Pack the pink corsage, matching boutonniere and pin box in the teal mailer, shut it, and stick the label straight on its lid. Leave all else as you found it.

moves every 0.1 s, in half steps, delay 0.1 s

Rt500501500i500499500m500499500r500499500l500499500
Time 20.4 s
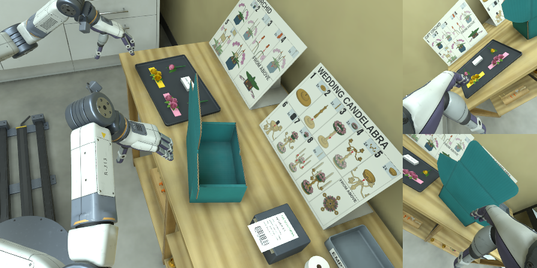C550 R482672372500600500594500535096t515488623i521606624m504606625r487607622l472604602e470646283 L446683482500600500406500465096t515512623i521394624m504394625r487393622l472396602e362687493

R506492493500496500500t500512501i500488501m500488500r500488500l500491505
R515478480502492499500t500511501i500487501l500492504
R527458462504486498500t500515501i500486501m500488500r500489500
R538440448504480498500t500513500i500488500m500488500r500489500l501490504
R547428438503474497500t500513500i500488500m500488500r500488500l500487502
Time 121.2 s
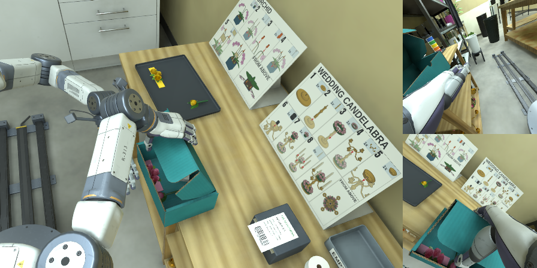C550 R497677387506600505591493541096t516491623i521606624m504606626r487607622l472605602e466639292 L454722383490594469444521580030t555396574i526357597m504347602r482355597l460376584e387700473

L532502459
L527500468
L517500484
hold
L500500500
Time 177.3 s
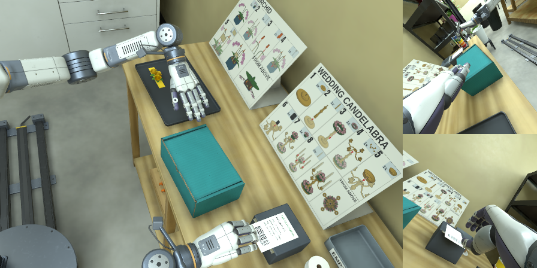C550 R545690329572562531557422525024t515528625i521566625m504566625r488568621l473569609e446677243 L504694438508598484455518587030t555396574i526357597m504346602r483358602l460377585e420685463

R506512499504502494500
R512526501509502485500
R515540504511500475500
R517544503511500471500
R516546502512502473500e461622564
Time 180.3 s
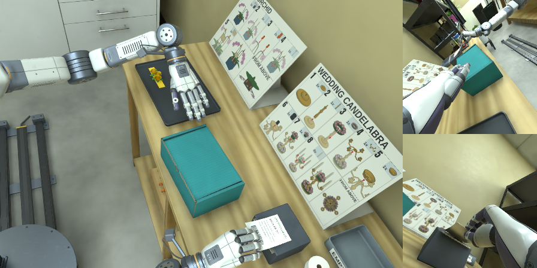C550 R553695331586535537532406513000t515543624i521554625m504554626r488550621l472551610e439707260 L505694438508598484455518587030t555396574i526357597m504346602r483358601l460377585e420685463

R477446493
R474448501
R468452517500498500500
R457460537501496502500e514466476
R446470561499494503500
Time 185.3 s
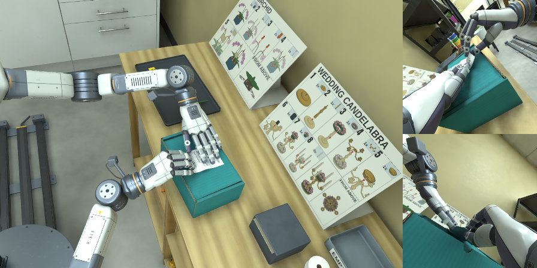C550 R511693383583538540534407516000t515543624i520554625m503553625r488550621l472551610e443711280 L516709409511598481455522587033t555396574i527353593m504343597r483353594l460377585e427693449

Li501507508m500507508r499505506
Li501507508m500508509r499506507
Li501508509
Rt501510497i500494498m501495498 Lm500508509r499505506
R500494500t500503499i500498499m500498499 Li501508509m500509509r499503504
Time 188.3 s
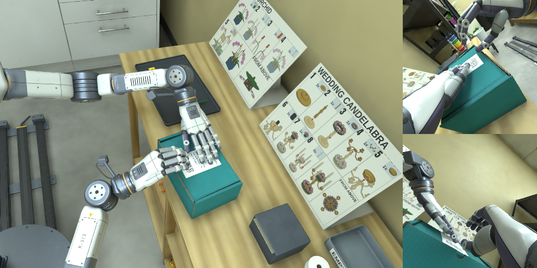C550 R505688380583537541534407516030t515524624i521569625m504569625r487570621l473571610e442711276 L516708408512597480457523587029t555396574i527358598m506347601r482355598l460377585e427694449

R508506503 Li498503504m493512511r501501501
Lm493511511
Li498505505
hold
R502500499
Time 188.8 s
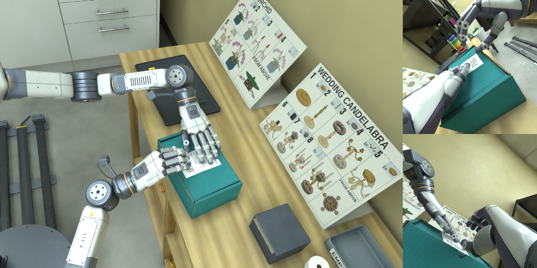C550 R506689381583537541534407516030t515524624i521569625m504569625r487570621l473571610e442711277 L515708408512597480457523587029t555396574i527358598m505346601r482355597l460377585e427694449

R499494487498500505500 Li498503503
R506490473495498509500 Lm493512512
R530494460492496517500e519462454
R556502449487496525500e528444444 Li498503502
R568504446486496528500e529434441
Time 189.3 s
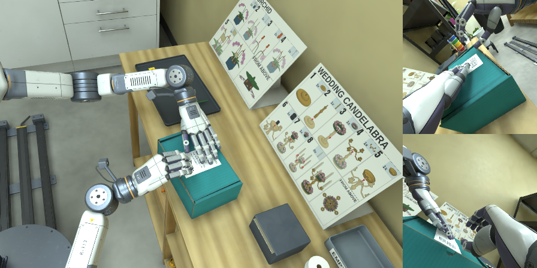C550 R510688373578549540543413522030t515524624i521569625m504569625r487570621l473571610e446704268 L515708408512597480457523587030t555396574i526357598m505346601r482355597l460377585e427694449

R561508451487494525500 Li499502502
R545514464490496517500 Lr501502502
R528524479494498511500 L502520505
R514530492 L499512503i499503503m493513512
R506530499 L492508497i500502503r501502502
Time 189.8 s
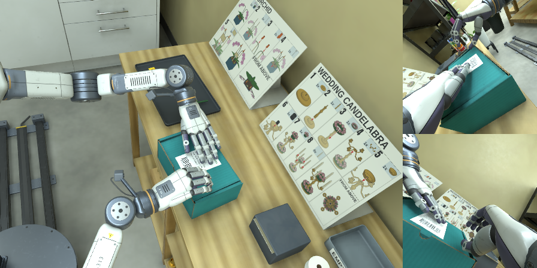C550 R519692364569561538554421529030t515524624i521569625m504569625r487570621l473571610e448696260 L515708408511597481457522587029t555396574i525358598m504346602r482355598l460377585e427694449

L476510486
R503512503 L461514480508496507500i501501501
L454516477i501501501r500500499
Rt501496501 L452516476505498506500i501499499m504510510r500499499
Rt501495501 L451516478505498506500m506510510
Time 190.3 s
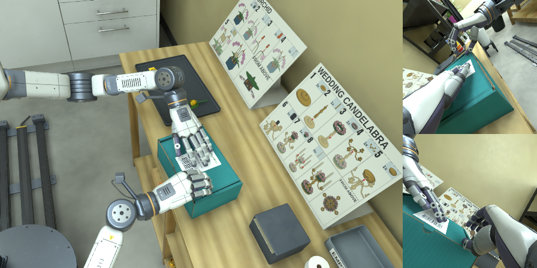C550 R519693364569562538554421530027t514527624i521569625m504569625r487570621l473571610e447697260 L507707403511598482454521586028t555396574i526359600m494348603r482357599l460377585e423697452

Rt501494501 L451516489i501499498m507509510
R503510503500500500500t501494501 L458514514i501499498m509509510
Rt501493501 L470512535i500499498m509509510
L484512549m508510510
Rt502492501 L502510549
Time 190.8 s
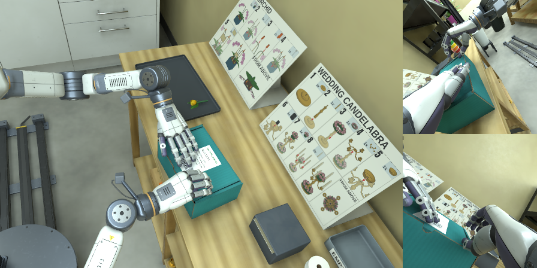C550 R519693364569562538554421530027t515527624i521569625m504569625r487570621l473571610e448697260 L498708405511598482453521586030t555396574i527357597m502346602r482355598l460377585e415701457

Rt502491501 L523510542m503511510
Rt502491501 L540510537
R503510503t501490502 L550510533m498510510
L551510530m495510510
Rt501490502 L545512528m493510510
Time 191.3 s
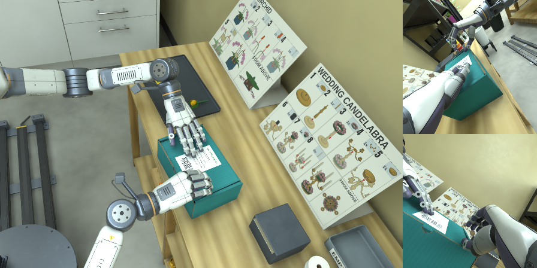C550 R519693364569562538554421530028t515527624i521569625m504569625r487570621l473571610e448697260 L505707414510598482454521586029t555396574i526357597m511347602r482355598l460377585e418697457

Rt501489501 L537512523m492510510
L524512515
Rt501488501 Lm491510510
Lm493510510
Rt501487501 Lm493510510
R503506503 L502508505m492510510
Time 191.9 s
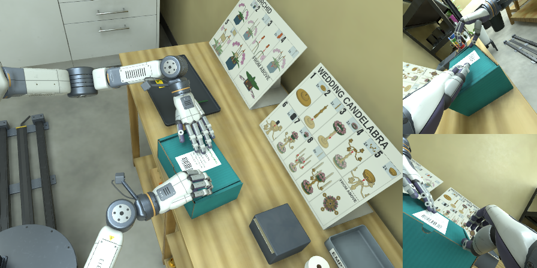C550 R519693364569561538554421529028t515526624i521569625m504569625r487570621l473571610e447697260 L511707417511598482455521587029t555396574i526357597m509347602r482355598l460377585e423694455

R503492503 L503494507m491510510
R502474499t501477500i500509500m500509500r500509500l500509499 L502476510
R497450488t501477499i500510500m500510500r500510500l500510500e512466484 L496460515m492508507
R489436470t500486499e508458468 L483450525m496506505
R478440446t499504500l500504500e493458446 L464450542m501495496
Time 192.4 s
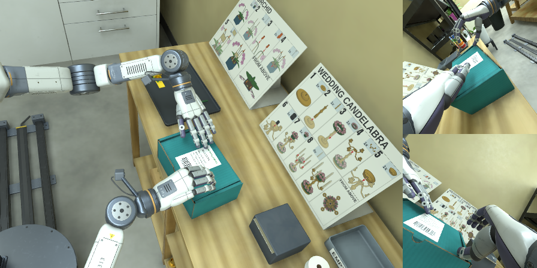C550 R519684362569562538554421530061t516503624i521579625m504578625r487579622l473581610e449691257 L510700420509598484453518586024t555396574i526357597m498357612r482356598l460377585e423690457

R471452430t499511500e477462429 L450458560m505491492
R472462427 L443464569m505491491
R475466434t500506500 L442466572
R482474451 L445468568m502498497e454482545
R489482470 L452470559m501499499
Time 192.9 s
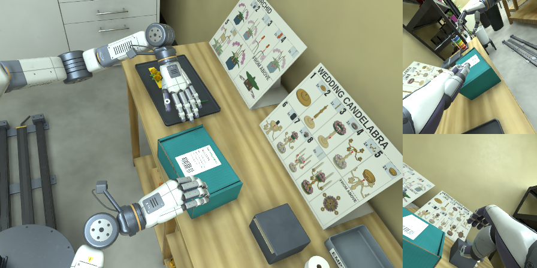C550 R512674346569562538554421530051t516513624i521579625m504579625r487580621l473582609e444684243 L497691435509598484453518586029t555396574i526357597m504348603r482356598l460377585e415688466

R495492485 L466478546
L478488529
L490494513
L497498503
hold
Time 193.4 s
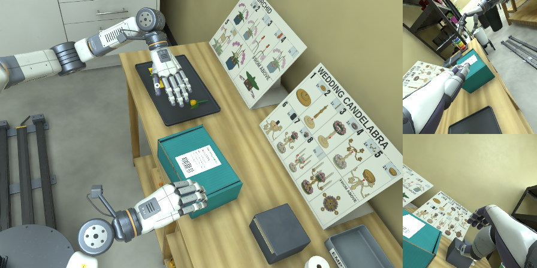C550 R511673343569562538554421530050t516514624i521579625m504579625r487580621l473582609e441681239 L490686444509598484453518586029t555396574i526357597m504347602r482356598l460377585e408685472

hold
hold
hold
R498500501
R496498500
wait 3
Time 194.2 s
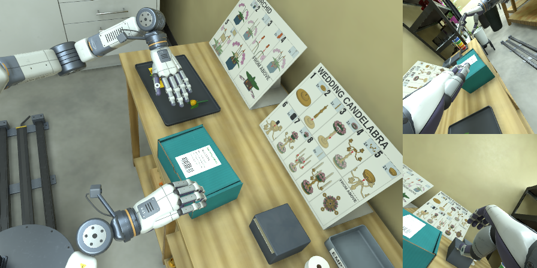C550 R511673343569562538554421530050t516514624i521579625m504579625r487580621l473582609e441681239 L490686444508598484453518586029t555396574i526357597m504347602r482356598l460377585e409685472

hold
hold
hold
hold
hold
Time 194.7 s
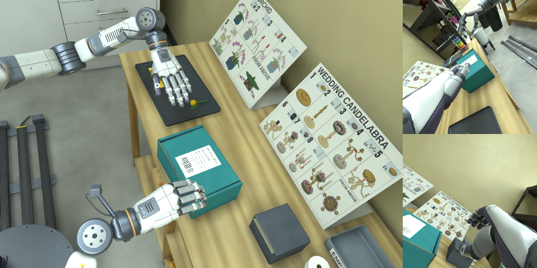C550 R511673343569562538554421530050t516514624i521579625m504579625r487580621l473582609e441681239 L490686444508598484453518586029t555396574i526357597m504347602r482356598l460377585e409685472

hold
hold
hold
hold
hold
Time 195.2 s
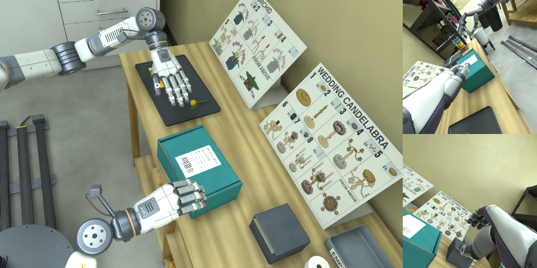C550 R511673343569562538554421530050t516514624i521579625m504579625r487580621l473582609e441681239 L490686444508598484453518586029t555396574i526357597m504347602r482356598l460377585e409685472

done
